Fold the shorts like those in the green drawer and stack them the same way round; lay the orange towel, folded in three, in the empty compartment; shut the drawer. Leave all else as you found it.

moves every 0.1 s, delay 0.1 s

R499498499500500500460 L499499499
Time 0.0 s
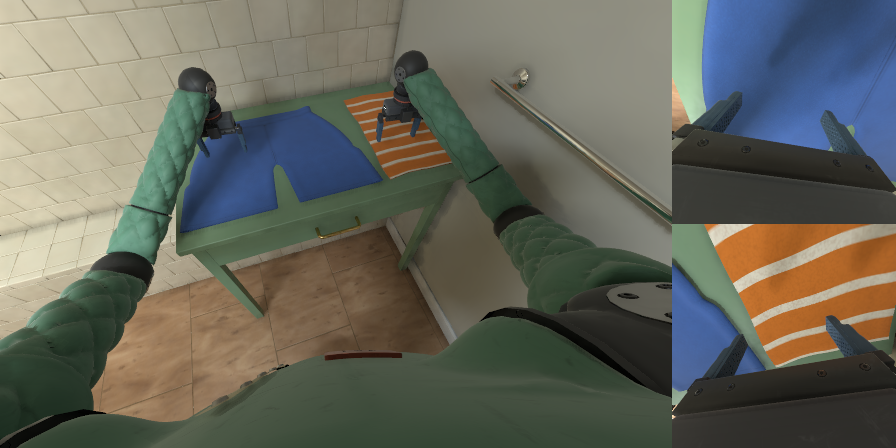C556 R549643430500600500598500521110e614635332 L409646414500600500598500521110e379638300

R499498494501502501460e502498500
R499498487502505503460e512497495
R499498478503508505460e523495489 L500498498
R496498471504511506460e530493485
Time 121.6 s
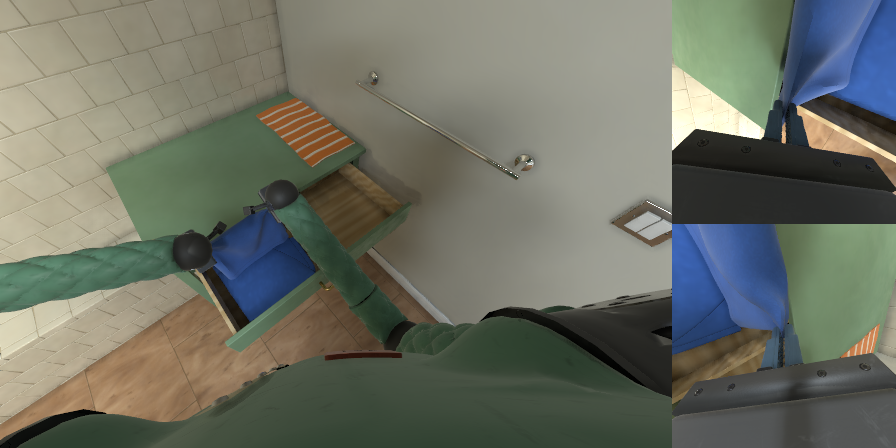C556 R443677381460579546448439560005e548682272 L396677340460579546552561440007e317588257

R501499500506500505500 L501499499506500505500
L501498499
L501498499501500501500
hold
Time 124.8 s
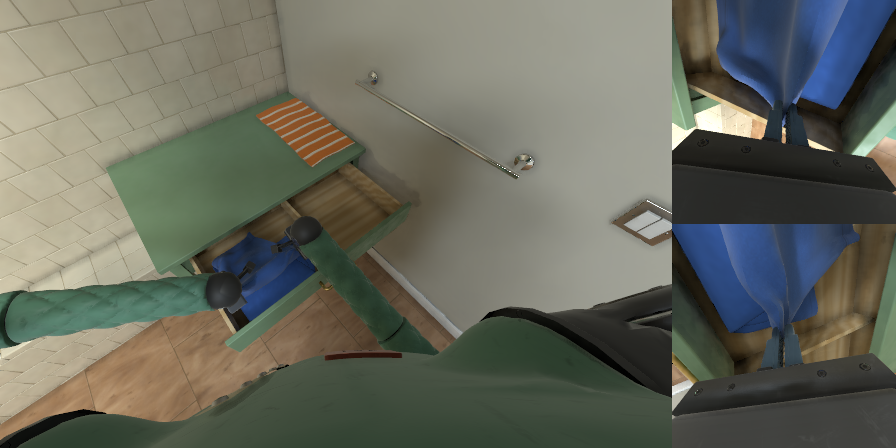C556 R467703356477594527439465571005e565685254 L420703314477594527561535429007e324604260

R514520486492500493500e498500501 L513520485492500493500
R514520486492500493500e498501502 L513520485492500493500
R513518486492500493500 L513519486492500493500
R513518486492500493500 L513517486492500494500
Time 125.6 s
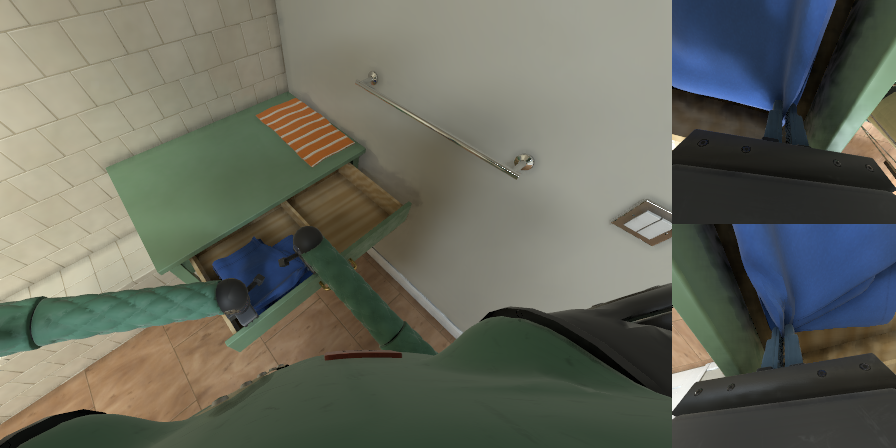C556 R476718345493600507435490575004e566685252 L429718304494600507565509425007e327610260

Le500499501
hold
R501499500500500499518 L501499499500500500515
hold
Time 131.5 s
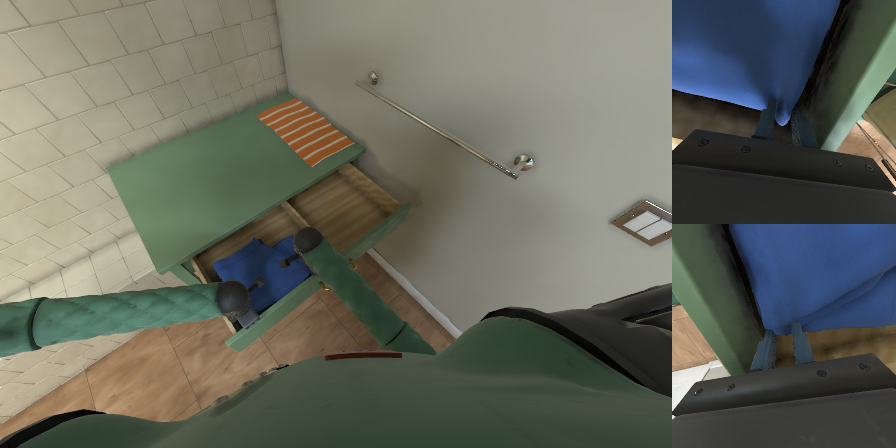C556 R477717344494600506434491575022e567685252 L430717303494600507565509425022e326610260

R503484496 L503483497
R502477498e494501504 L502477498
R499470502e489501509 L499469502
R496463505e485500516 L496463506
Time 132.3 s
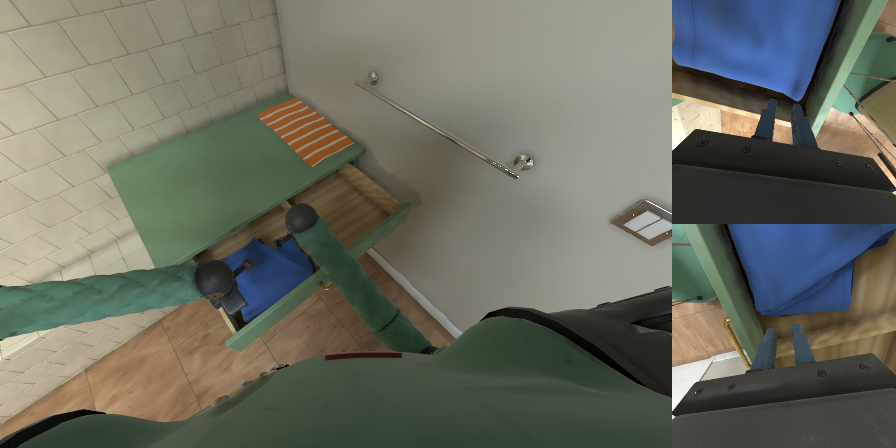C556 R472692350494600507434491575022e557684263 L425692309494600507565509425022e319596258

R484473519 L485474519
R489481514 L488481514
R495490507 L494490507
R499495502 L499494502500500500500
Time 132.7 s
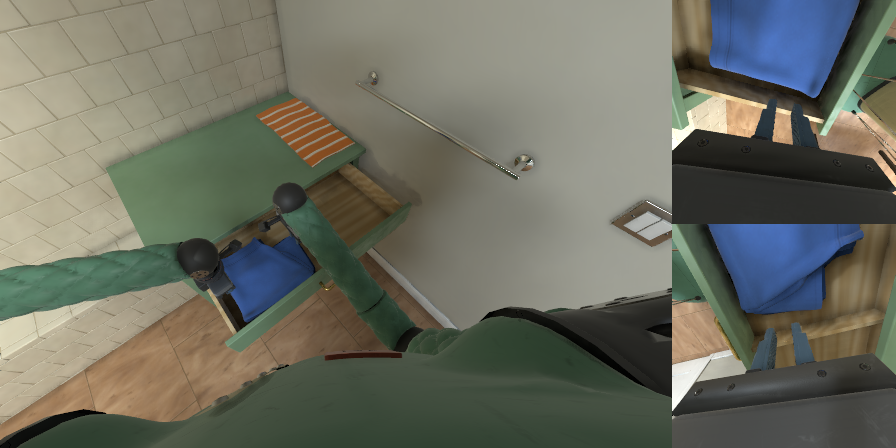C556 R467684356495600506434492575022e551682271 L420684315494600507565509425022e318590257

hold
L501499499
R501499499
hold
hold
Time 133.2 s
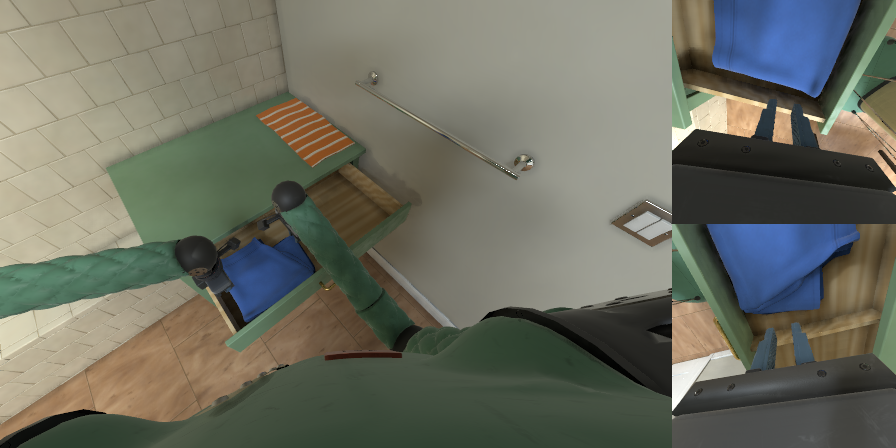C556 R466683357494600506434492575022e550682272 L419684316494600507565509425022e317589257

R501499499 L501500499
hold
R501499499
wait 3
B504501500
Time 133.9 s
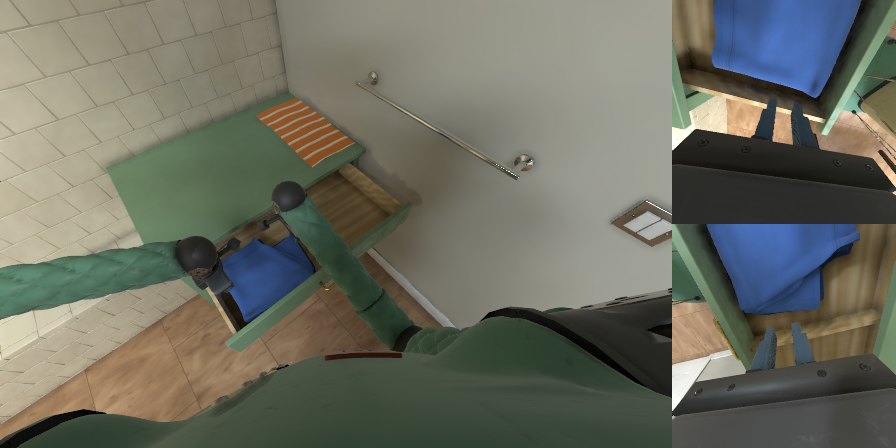C556 R466684357494600506434492575022e550682272 L419684316494600507565509425022e317589257

B511503499
B518506499
L500500502 B524508499
B529510498
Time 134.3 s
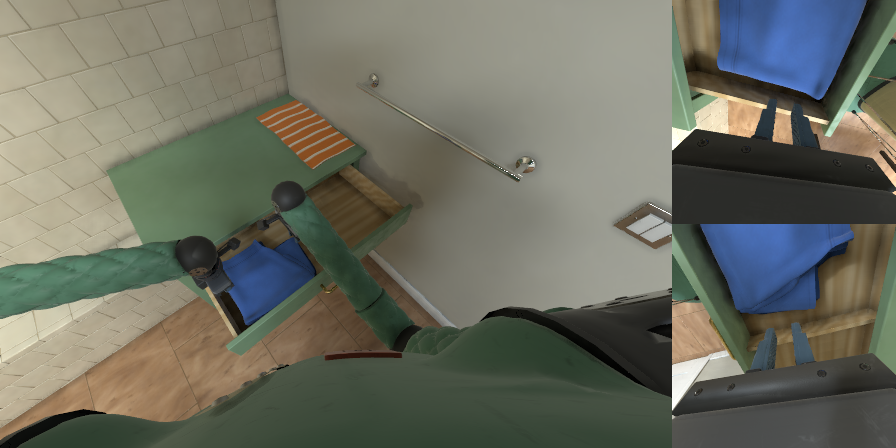C555 R466683358494600507434491575022e549682274 L418684317494600507565509425022e316590258

B534511498
B537512498
B538512498
B538512497
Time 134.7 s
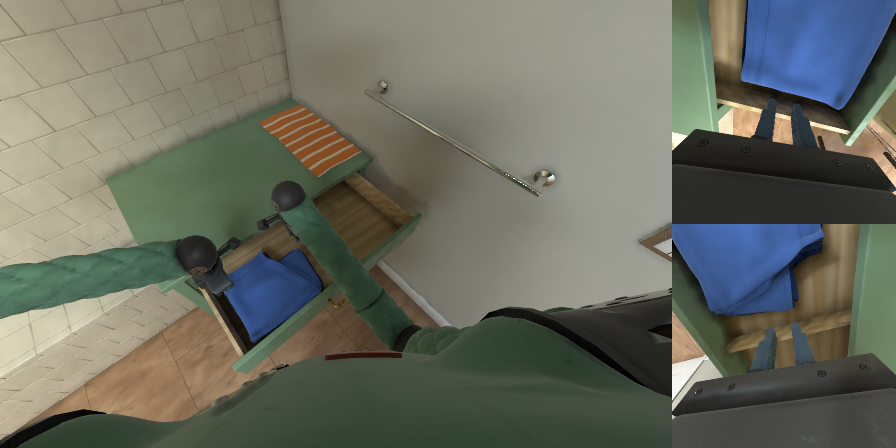C556 R466684357495600506434492575022e550682272 L419684316494600507565509425022e317589257

B536511498
B533510498
B529510498
B523508498
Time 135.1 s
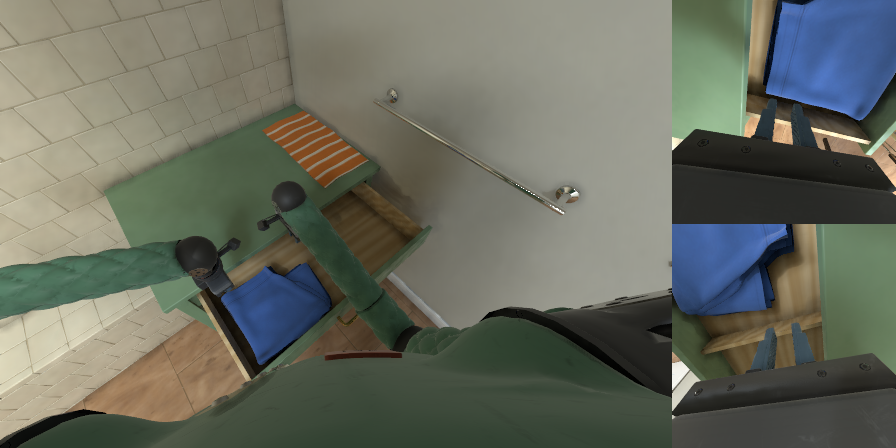C556 R467684356494600506434492575022e551682271 L419684315494600507565509425022e317589256

B517505499
B509503500
hold
hold
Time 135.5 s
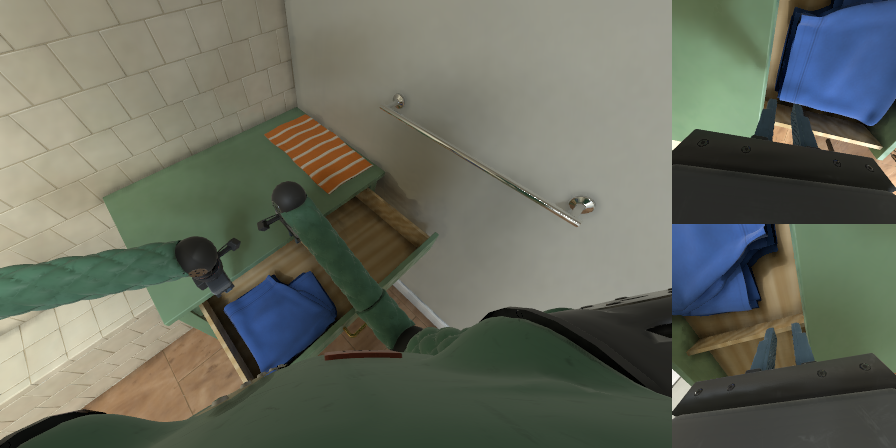C556 R467684355495600506434492575022e551682270 L420684315494600507565509425022e318589255

hold
hold
hold
R502499505500500500485 L498498511501500500485
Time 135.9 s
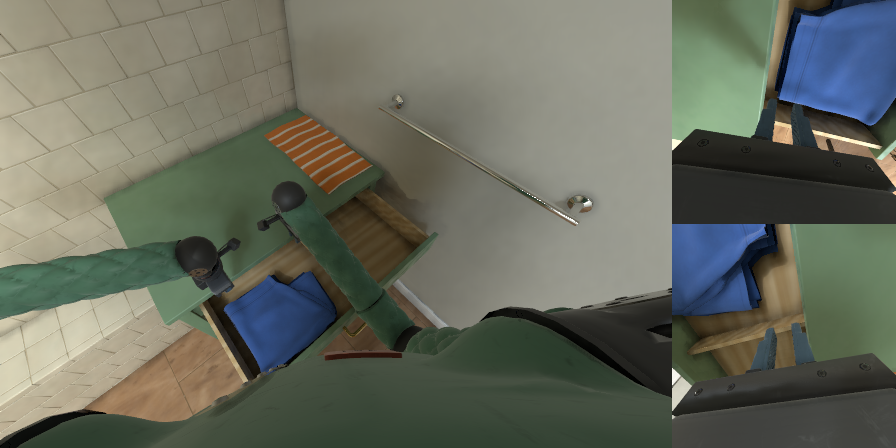C556 R466683357494600507434491575022e550682272 L419684316494600507565509425022e317589257

R505497509 L497495522502500500500
R507496514 L496493534503500499500
R508496518501500500500 L495492542504499499500
R508496521 L494493546504499499500e504496516
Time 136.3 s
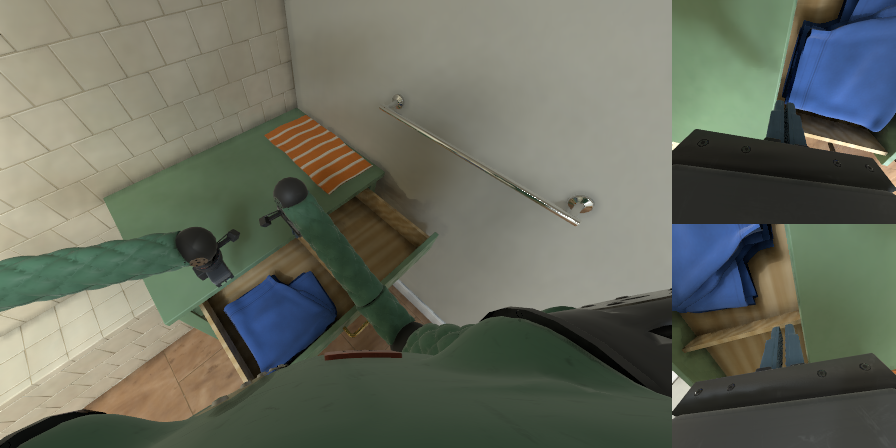C556 R468683361495600506434492575005e551681276 L417682327495599510566511425003e318589261

R507496521 L494493547505499499500e505495518
R507496520501500500500 L495493547505499499500
R507496520 L497494545505500499500
R507496520 L498494546505500499500
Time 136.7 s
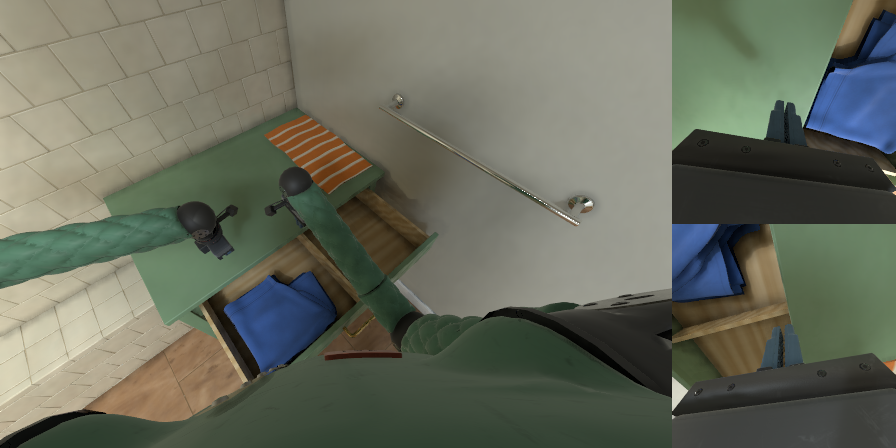C556 R470682369495600507434491575005e551680281 L415680344496599515567514427003e320587266

R507497519e497495515 L499495545504499499500
R507497521501500500500e497495515 L499495546504499499500
R507498520 L500495544505499499500
R507498520501499500500 L500495545505499499500e512501523
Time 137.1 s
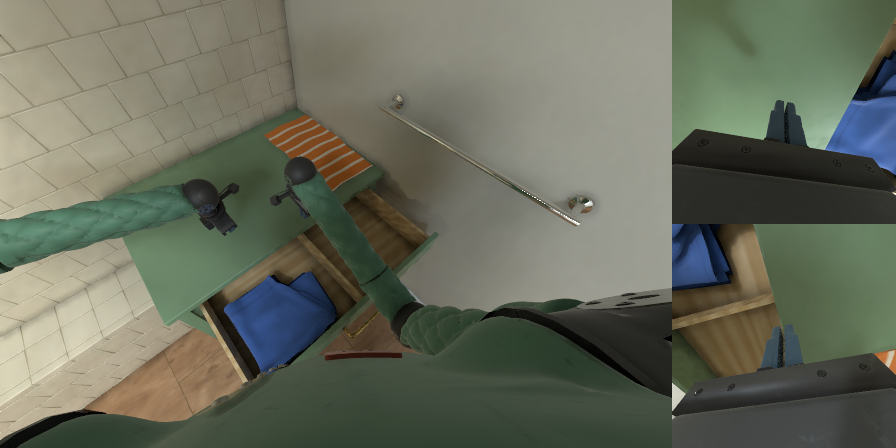C556 R473681378495600508434490575005e551678286 L414679364498598521568516428003e324588274

R507497520 L502496545505500499500e514502525
R507498520501500501500 L503496544505500500500e515504524
R506498520 L504496543505499499500e516505524
R506497521502500500500 L504496544505499499500
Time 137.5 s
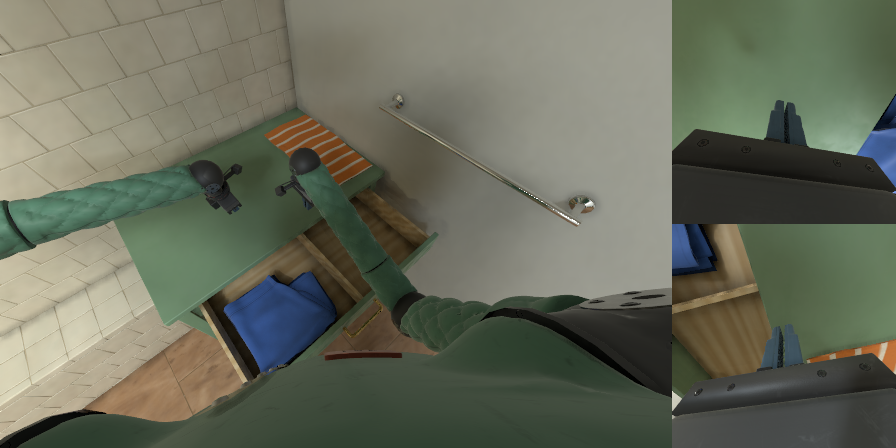C556 R476681388494599509434489574005e552675293 L414678386499596528569521430003e330589285

R506498520 L504497544505499499500
R506499519 L506498543504499499500
R505498520 L506498542504499499500
R505498520501500500500 L507497543505499499500e523505527
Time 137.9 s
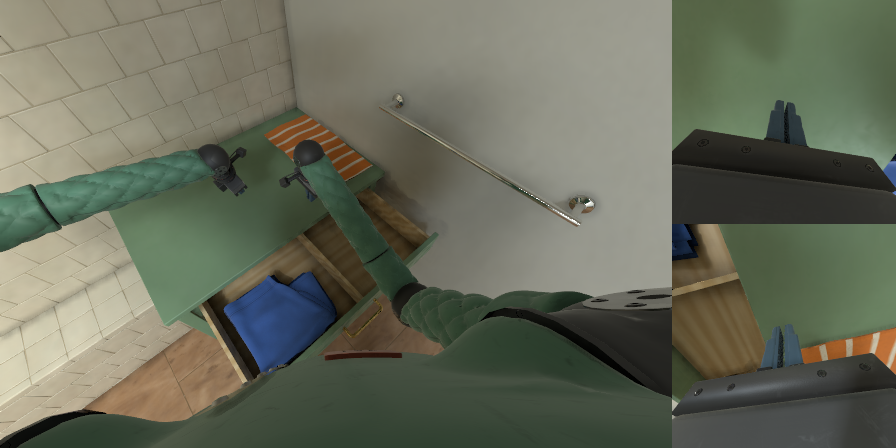C556 R478681396495599510434489574005e553674298 L415677403501594533570523432003e335590292

R506498520 L508498543505500499500e525504528
R506498521 L511498544505500499500
R506500522501500500500e495492517 L513499545504499500500
R506500522e495492517 L514500546504499500500
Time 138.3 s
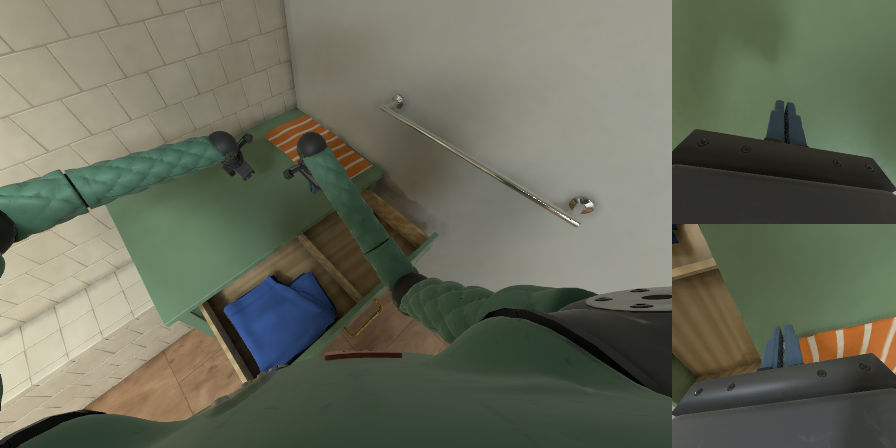C556 R479681405495599511434489574005e553671303 L418677422502592539571526434003e344592302

R506500522e496491518 L515500547504499499500
R506501523501500500500e496489518 L516500546505499499500
R505502523 L517500546505500500500
R505503522 L517501545504500500500
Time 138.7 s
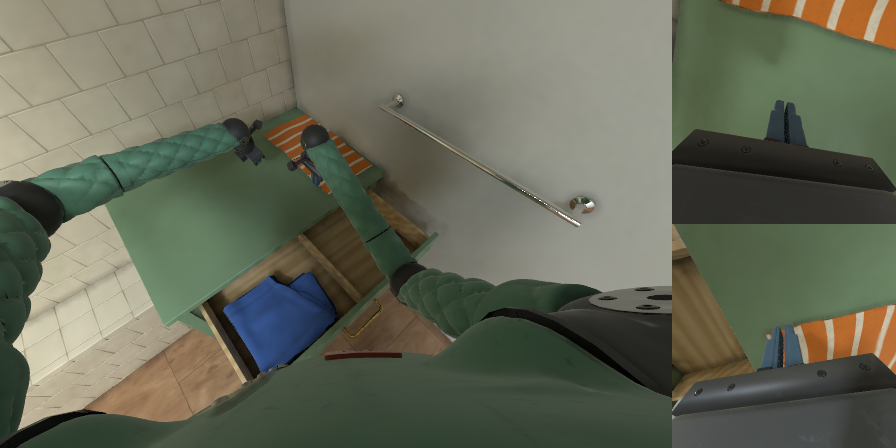C556 R481682416495599512434488574005e552667310 L424679445503590544572529437003e361595317

R505503521501500501500 L518502544504499499500
R504504520 L518503542505499499500e550508529
R503505518501499500500 L516503540505499499500e551506527
R503505516 L514503537504499499500
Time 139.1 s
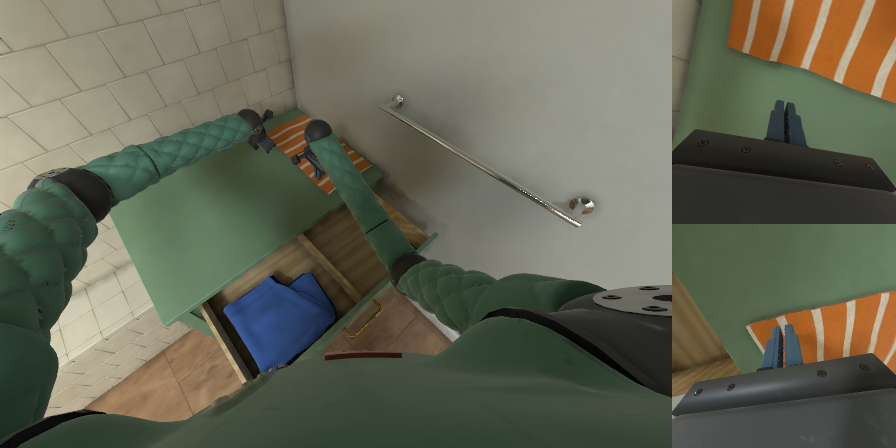C556 R483684424494599512434487574005e551664314 L430680462504587549573531439003e374597325

R503506513501500500500 L514506534504499500500
R502511510 L513512532504500500500
R501514508 L511516527
R501514505 L508520520
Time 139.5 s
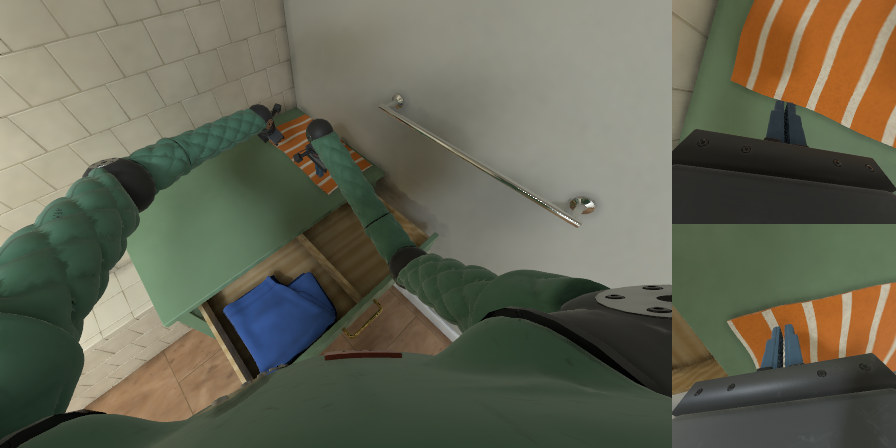C556 R483688430495599513433487573005e551662317 L436684478504585553574533441003e393599333

R501511503 L506519512
R501506501 L503512502
hold
L499497496
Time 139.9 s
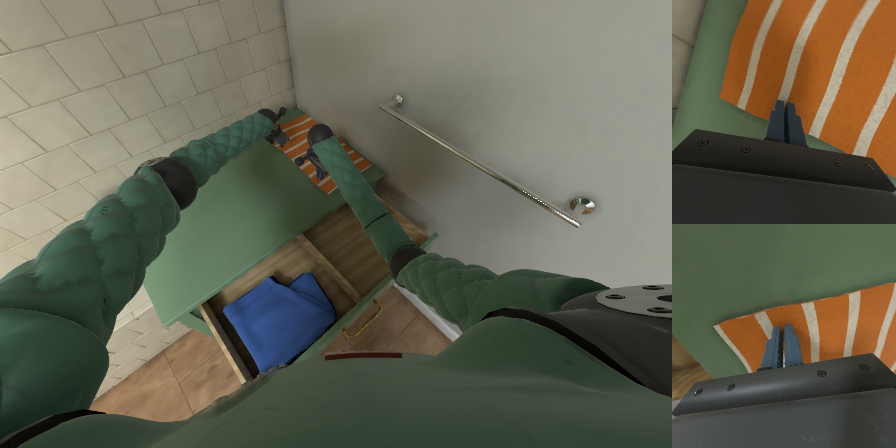C556 R483694432495599513433486573005e550662317 L438692485505584553573533441003e409603337

hold
hold
hold
hold
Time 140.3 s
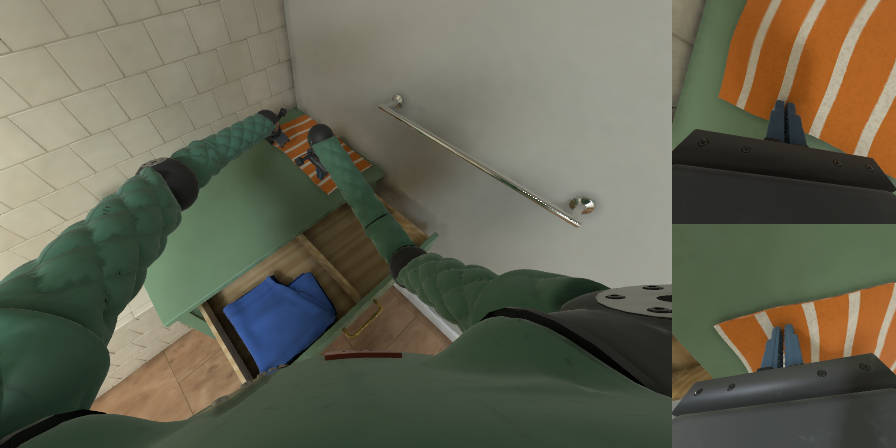C556 R484694432495599514433486573005e551662317 L438693485504584554573534441003e410603337

R499498500
hold
hold
hold
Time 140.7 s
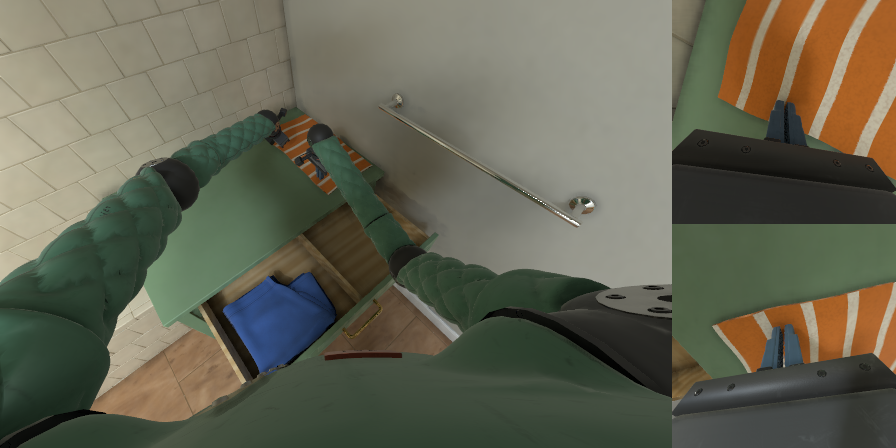C556 R483694432495599514433486573005e551662317 L438693485504584554573534441003e410603337

R500499499 L500496496
R500500499 L500497496
R500501499 L500498496
R500501499 L500498496
